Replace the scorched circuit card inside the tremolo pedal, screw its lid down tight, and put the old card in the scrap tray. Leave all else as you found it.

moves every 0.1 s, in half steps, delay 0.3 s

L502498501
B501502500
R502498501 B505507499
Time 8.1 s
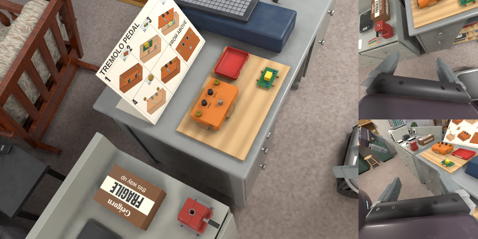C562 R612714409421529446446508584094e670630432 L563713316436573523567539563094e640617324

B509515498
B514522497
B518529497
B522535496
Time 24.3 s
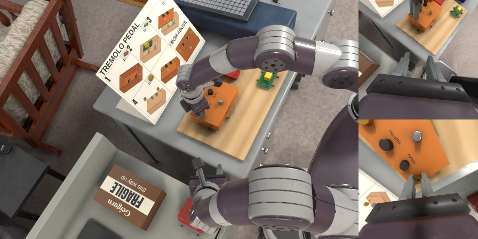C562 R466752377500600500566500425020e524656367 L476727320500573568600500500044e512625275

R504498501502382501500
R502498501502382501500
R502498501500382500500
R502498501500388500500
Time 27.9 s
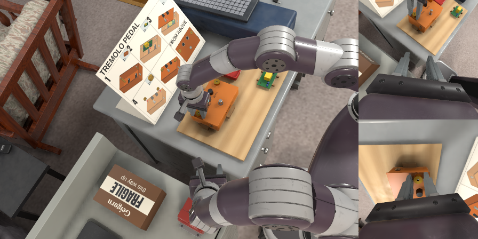C562 R466751377500600500410500544030e524656367 L477727320500573568600500500044e512625275

R502498501500568500500
R502498501500522500500
hold
R502498501499492502500
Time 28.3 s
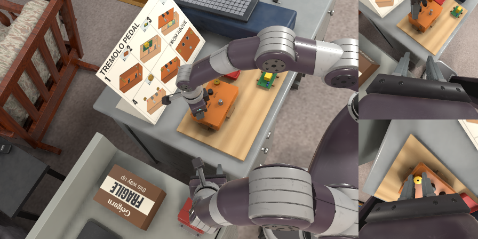C562 R466751377500600500471500596020e524657367 L477727320500573568600500500044e512625275

R502498501499450502500
R502498501500406500500
R502498501502386501500
R502498501502384501500
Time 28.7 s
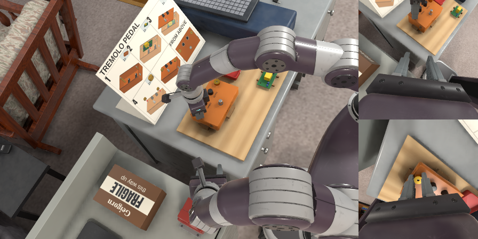C562 R466751377500600500468500595020e524657367 L477727320500573568600500500044e512625275

R502498501500384500500
R502498501500384500500
R502498501500382500500
R502498501500382500500
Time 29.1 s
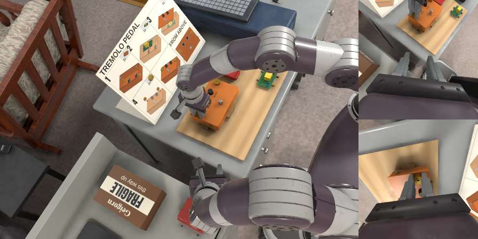C562 R466751377500600500408500538020e524657367 L477727320500573568600500500044e512625275

R502498501502384501500
R502498501502384501500
R502498501500382500500
R502498501500382500500
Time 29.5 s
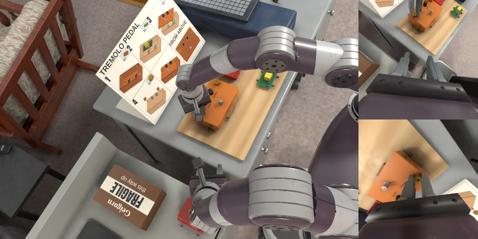C562 R466751377500600500412500452020e524657367 L477727320500573568600500500044e512625275

R502498501500384500500
R502498501500384500500
R502498501502382501500
R502498501502382501500
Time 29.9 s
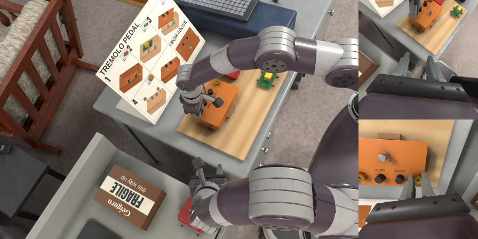C562 R466751377500600500483500402020e524657367 L477727320500573568600500500044e512625275

R502498501500382500500
R502498501500382500500
R502498501501384503500
R502498501501384503500
